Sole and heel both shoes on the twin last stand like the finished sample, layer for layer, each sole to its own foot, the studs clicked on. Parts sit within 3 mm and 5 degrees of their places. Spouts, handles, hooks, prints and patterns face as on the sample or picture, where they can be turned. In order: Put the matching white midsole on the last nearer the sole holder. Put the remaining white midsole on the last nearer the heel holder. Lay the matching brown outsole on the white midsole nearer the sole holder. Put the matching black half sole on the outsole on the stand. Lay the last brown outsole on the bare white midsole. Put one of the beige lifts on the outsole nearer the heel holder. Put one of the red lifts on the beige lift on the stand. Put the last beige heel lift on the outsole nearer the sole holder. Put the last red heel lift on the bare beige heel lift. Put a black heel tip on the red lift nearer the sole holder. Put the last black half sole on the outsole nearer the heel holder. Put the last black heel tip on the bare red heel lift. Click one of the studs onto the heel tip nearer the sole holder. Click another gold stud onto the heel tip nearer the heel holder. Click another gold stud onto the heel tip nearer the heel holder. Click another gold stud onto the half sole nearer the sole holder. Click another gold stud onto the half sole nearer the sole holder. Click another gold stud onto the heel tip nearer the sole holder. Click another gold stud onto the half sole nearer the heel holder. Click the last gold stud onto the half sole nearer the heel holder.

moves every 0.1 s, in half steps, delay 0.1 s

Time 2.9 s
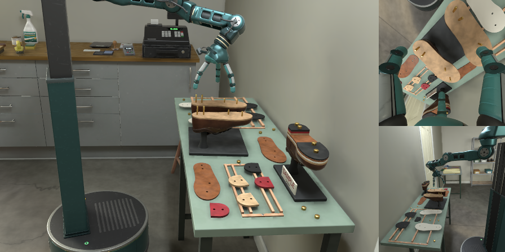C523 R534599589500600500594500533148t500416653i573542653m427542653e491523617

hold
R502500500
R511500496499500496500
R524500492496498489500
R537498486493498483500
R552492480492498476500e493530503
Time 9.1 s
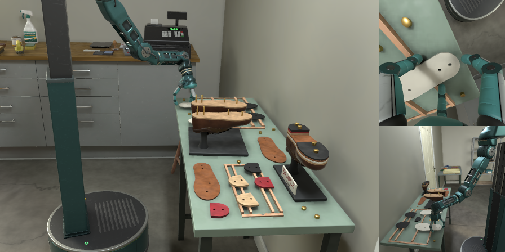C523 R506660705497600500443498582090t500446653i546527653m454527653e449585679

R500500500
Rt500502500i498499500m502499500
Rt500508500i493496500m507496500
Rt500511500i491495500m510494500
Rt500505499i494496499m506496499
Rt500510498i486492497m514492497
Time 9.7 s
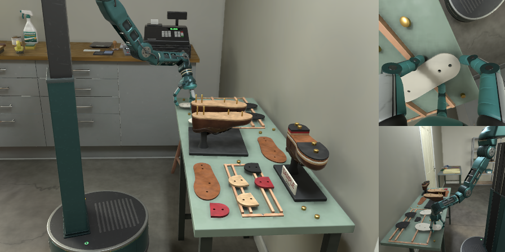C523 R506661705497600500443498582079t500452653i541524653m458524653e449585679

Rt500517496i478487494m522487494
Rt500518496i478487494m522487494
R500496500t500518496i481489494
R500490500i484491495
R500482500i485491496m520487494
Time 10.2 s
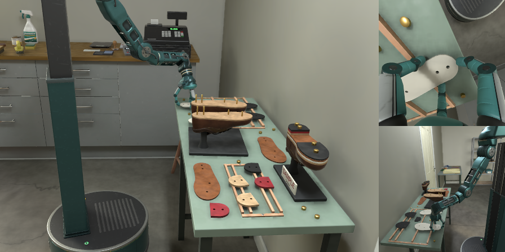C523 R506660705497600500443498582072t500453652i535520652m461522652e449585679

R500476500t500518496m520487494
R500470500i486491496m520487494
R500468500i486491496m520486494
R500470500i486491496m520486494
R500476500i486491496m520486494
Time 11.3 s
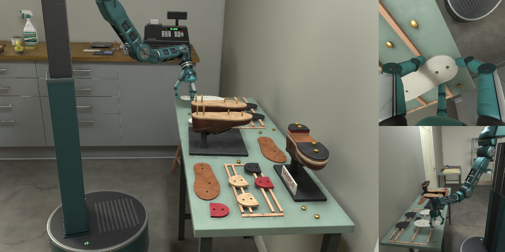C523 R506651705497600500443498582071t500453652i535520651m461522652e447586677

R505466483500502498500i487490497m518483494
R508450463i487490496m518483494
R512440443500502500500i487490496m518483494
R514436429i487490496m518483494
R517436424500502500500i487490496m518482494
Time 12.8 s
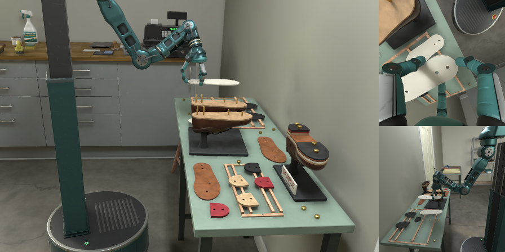C523 R516613652499600501446498584071t500454652i535520652m461522652e452590655

R511484398498504500500i489491497m517480494
R511496400i490491497m517480493
R510508404500502498500i490491497m517480493
R509518412500504498500i490491497m517480493
R505520434t499518496i490491497m517480493
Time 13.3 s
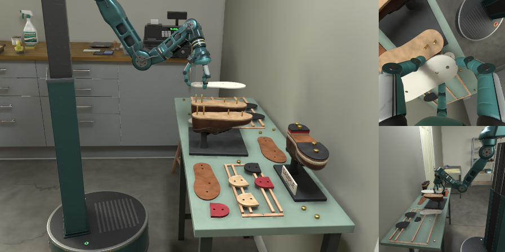C523 R519610626499600501448499585071t500453652i535520652m461522652e455588644

R503516456498502500500i490491497m517480493
R501510480i491491497m517480493
R501504494i491491497m516479493
Ri491491497m516479493
Ri491491497m516479493
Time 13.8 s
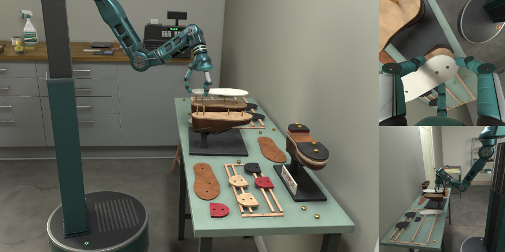C523 R520613615499600501449499586071t500453652i535520652m462522652e454588640

Ri491491498m516479494
R500502500t499518496i492491498m516479494
R500506502498498502500t499518496i492491498m516479494
R500510502t499518496i492491497m517479493
R500512502498500502500t499518496i492491497m517479493
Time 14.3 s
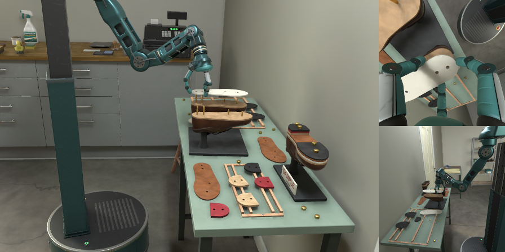C523 R520614616499600500449500586071t500453652i535520652m462522652e454588640

R500514500t499518496i492491497m517479493
R500512500t499518496i492491498m517479494
R500508500t499518496i492491498m517480493
Rt499518496i492490498m517480493
R500500500t499518496i492490498m517480493
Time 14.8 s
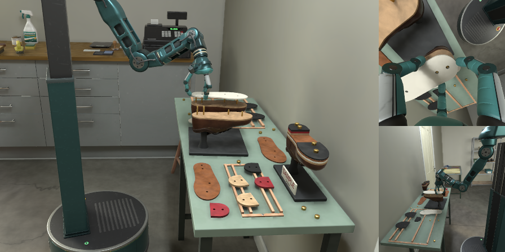C523 R520617616498600499449500586071t500453652i535520652m462522652e453589641

Rt499518496i493490498m517480494
R500500500t499518496i493490498m517480494
R500508500t499518496i493490498m517480493
R500516500t499518496i493490498m517480493
R500520500t499518496i493490498m517480493
R498520500t499518496i493490498m517480494
R500522500t499518496i493490498m517480494
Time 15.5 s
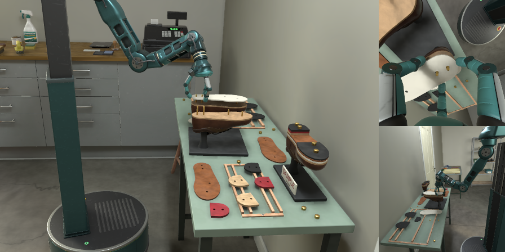C523 R520621616498600499449500586071t500453652i536521652m462522652e452590641

R500522500t499518496i493490498m517480493
R500520500t499518496i494490498m517480493
R500514500t499518496i494490498m517480493
R500508500t499518496i494490498m517480493
Rt499518496i494489498m517480494
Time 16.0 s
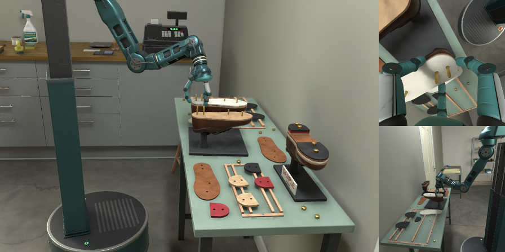C523 R520625616498600499449500586071t500453652i536521652m462522652e450591641

Rt499518496i494489498m516481494
Rt499518496i494489498m517480494
Rt499514497i495493499m513485496
Rt500505499i498497499m504495499
R498502500t500499500i501500500m499500500
Rt500499500i501501500
Rt500498500i502501500m499501500
Rt500498500i502501500m499501500
Rt500495500i506504500m495503500
Rt500494500i508505500m494504500
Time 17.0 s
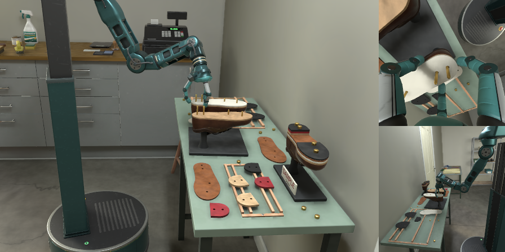C523 R519626616498600499449500586077t500450652i538522652m459524652e450591641

Rt500497500i507504501m495503501
hold
R502496500
R502478500500502498500
R502456502499504496500i501500500m501500500
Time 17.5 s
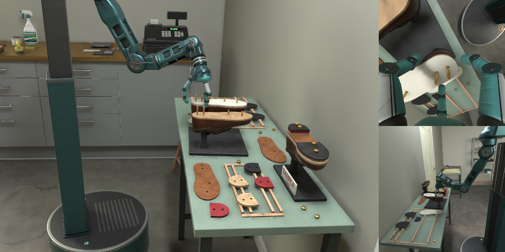C523 R520625616498600499449500586091t500446652i546526653m453527653e450591641

R511430508498510489500
R524416514497520481500
R541422523498528477500
R552440531499530480500
R557462534501532480500
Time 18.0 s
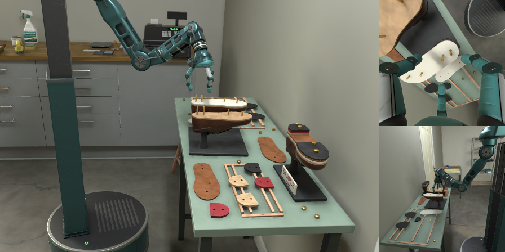C523 R525608618511599497462507592091t500446652i546527653m453527653e456587643

R557476534503534480500
R555488536507534483500
R553494535509534483500
R551500535511534486500
R549504533511536486500
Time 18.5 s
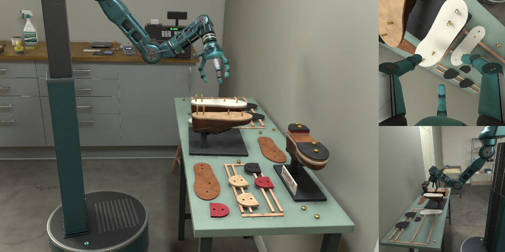C523 R540602628526597495492507599091t500446652i546527653m453527653e466580648

R545508532513536486500
R541510531514536486500
R537512531516534489500
R536514528516534490500
R532516528516534490500
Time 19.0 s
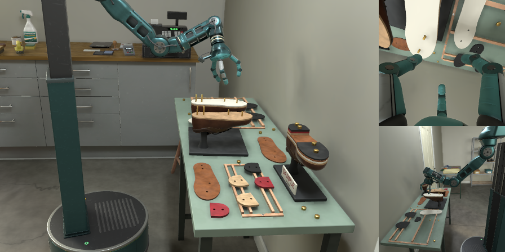C523 R552604636536593496525494597091t500446652i546527653m453527653e474573651

R528518525516536490500
R526518525517536493500
R524518524517534493500
R520520524519534493500
R517520521519534495500
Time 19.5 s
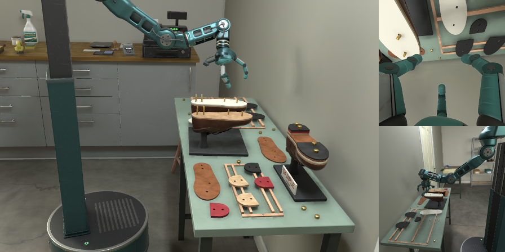C523 R559608642541591497551480584091t500446652i546527653m453527653e480565653

R513520518519534495500
R511520518519534495500
R507520517519534497500
R507520517519534497500
R504520515518534499500
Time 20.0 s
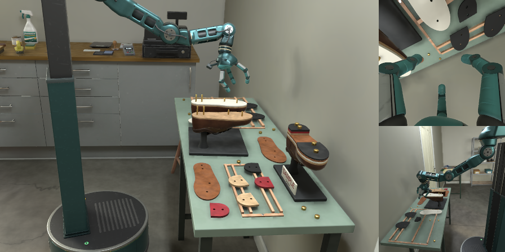C523 R563615648545589499574463557091t500446652i546527653m453527653e485559653

R502520514520534499500
R500520512520534499500
R498520512518534501500
R494520509518534501500
R492520509520534501500
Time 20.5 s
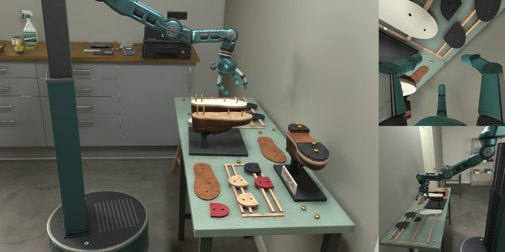C523 R564620652545589500586456527091t500446652i546527653m453527653e487555652

R490520509520536503500
R488520508518534503500
R487520508518534503500
R485520506518534503500
R485518506517534505500
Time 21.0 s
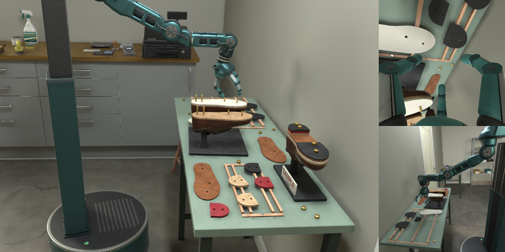C523 R561626654543590501589457488091t500446652i546527653m453527653e486557650

R481520505517534505500
R481518503515534505500
R479518503515536507500
R480518501515536507500
R478518500515534507500
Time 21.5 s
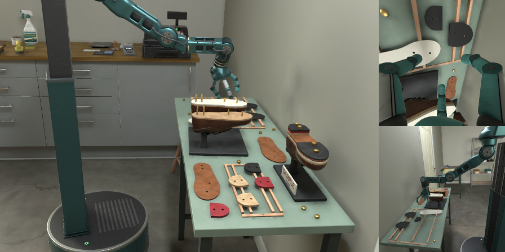C523 R556630655539592501582465454091t500446652i546527653m453527653e482563647

R482514501512528504500
R486510500510520504500
R488510498508518503500
R488508498506516503500
R492504501504510503500
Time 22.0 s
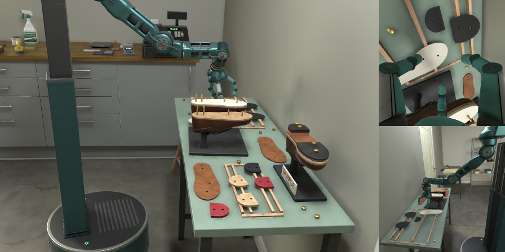C523 R551634655536593501569475432091t500446652i546527653m453527653e477569645

hold
hold
hold
R490508498506514503500
R478514498509530506500
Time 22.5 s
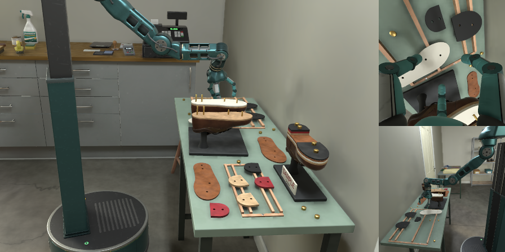C523 R550635655534594501566477428091t500446652i546527653m453527653e476571645

R470518497511536508500
R470516497511536510500
R470516495512536510500
R472516495511538510500
R470518495509538510500
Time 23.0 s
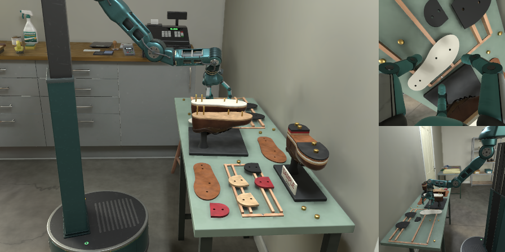C523 R542639654527596501540490409091t500446652i546527653m453527653e469578643

R471516493509536510500
R469516493509536510500
R469516493506536511500
R469516493506536511500
R469516491504536511500
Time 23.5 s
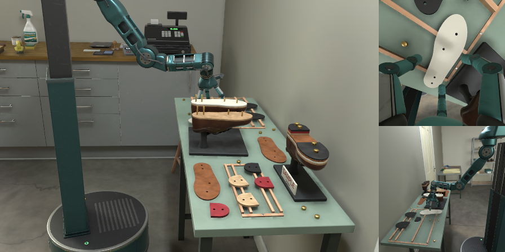C523 R534644653517598500508499400091t500446652i546527653m453527653e461585642

R467516490504538513500
R467516490504538513500
R467514490502536512500
R467514490502536512500
R469514491500536512500
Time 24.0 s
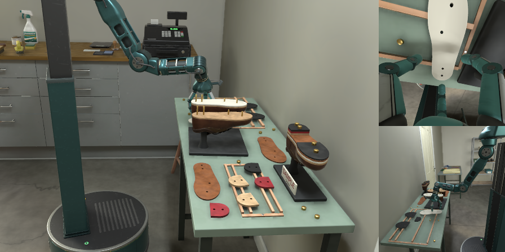C523 R525648650506600499474501403091t500446652i546527653m453527653e452590642

R471514489500532512500
R477512492500526510500
R485508495499518506500
R492504497500510502500
hold
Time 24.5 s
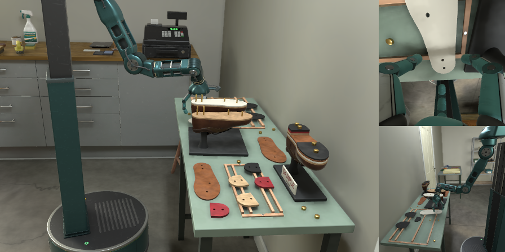C523 R519651648498600499451498413091t500446652i546527653m453527653e447592642

R500500500
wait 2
R500504500501500496500
R500510500501500492500
R498522502502500490500
R498532502502500490500
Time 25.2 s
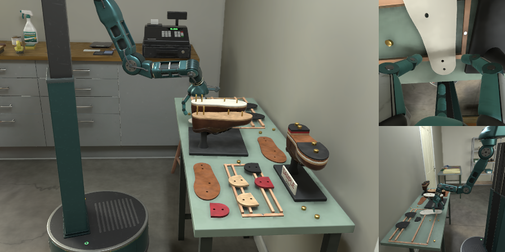C523 R519652648501600500451501413091t500446652i546527653m453527653e445593642

R500536500
R502532500
R516518503
R523508506
R516506503499500508500
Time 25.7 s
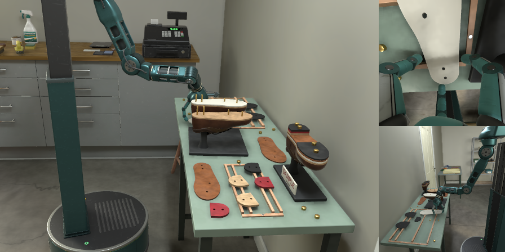C523 R521659649504600501451503413091t500446652i546527653m453527653e444594642

R500508500497500516500
R496506499
R496502499499500504500
hold
Rt500503500i498499500m502499500
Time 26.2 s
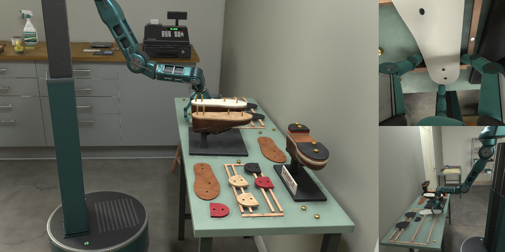C523 R521661649497600500451498413091t500446652i546527653m453527653e450591642

Rt500509500i493496500m507496500
Rt500501500i499499500m501499500
Rt500506500i492495499m508495499
Rt500512498i484491497m516491497
Rt500520496i476486494m524486494
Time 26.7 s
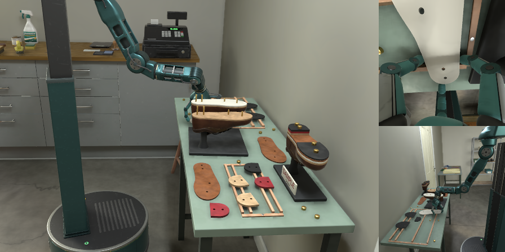C523 R521661649497600500451498413080t500452652i542524652m458524652e450591642

hold
R500496502i476486494
R500490500i475486493m517491495
R500482500m516491496
R500476500
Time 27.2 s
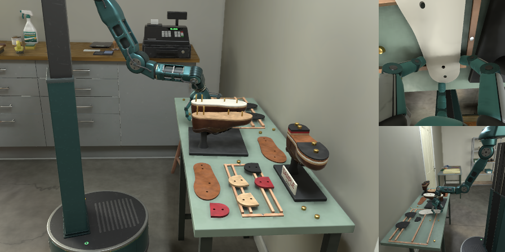C523 R521659649497600499451498413073t500455652i541524652m464521651e449591642

R500472500
R500468500
R500470500t500515497i476485493m516492496
R500476500i476485493m516492496
R500486500i476485493m516493496
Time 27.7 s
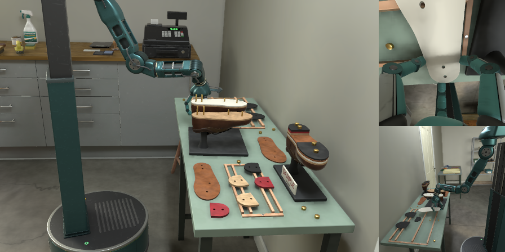C523 R521652649497600500451498413073t500455652i541524652m464521651e449591642

Ri476484493m517493496
Ri476484493m517493496
Ri476484493m517493496
R500498500i476484493m517493496
R500482500i476484493m517493496
R502462500i476484493m517494496
R502436500i476484493m517494496
